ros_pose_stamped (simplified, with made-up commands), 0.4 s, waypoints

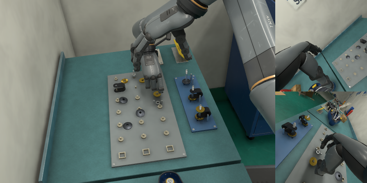R 515 -159 55, -3 0 -100, -10 100 1, 22, tips 17 20 107, 26 73 109, 6 44 75, -13 40 66. L 497 92 369, 0 0 -100, -100 0 0, 96, tips 17 13 122, 29 -106 123, 6 -107 125, -18 -107 121. Camera 516 642 753, 7 -75 -66, -100 -1 -8
right_pose: {position: {x: 0.5145, y: -0.1595, z: 0.0555}, orientation: {x: 0.048, y: -0.999, z: -0.003, w: 0.017}}
right_gripper: {position: 0.0224}
right_thumb: {thumb_x: 0.0169, thumb_y: 0.0195, thumb_z: 0.1075}
right_index: {index_x: 0.0263, index_y: 0.0728, index_z: 0.1092}
right_middle: {middle_x: 0.0056, middle_y: 0.0441, middle_z: 0.0748}
right_ring: {ring_x: -0.0131, ring_y: 0.0399, ring_z: 0.0662}
left_pose: {position: {x: 0.4967, y: 0.0916, z: 0.3687}, orientation: {x: -0.707, y: 0.707, z: 0.000, w: 0.000}}
left_gripper: {position: 0.0960}
left_thumb: {thumb_x: 0.0170, thumb_y: 0.0127, thumb_z: 0.1220}
left_index: {index_x: 0.0291, index_y: -0.1060, index_z: 0.1235}
left_middle: {middle_x: 0.0056, middle_y: -0.1069, middle_z: 0.1246}
left_ring: {ring_x: -0.0180, ring_y: -0.1070, ring_z: 0.1210}

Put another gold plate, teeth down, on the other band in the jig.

right_pose: {position: {x: 0.5978, y: -0.2569, z: 0.0392}, orientation: {x: 0.102, y: -0.995, z: -0.004, w: 0.000}}
right_gripper: {position: 0.0227}
right_thumb: {thumb_x: 0.0170, thumb_y: 0.0188, thumb_z: 0.1074}
right_index: {index_x: 0.0258, index_y: 0.0729, index_z: 0.1091}
right_middle: {middle_x: 0.0056, middle_y: 0.0441, middle_z: 0.0743}
right_ring: {ring_x: -0.0132, ring_y: 0.0398, ring_z: 0.0663}
left_pose: {position: {x: 0.4971, y: 0.0916, z: 0.3685}, orientation: {x: -0.707, y: 0.707, z: 0.000, w: 0.000}}
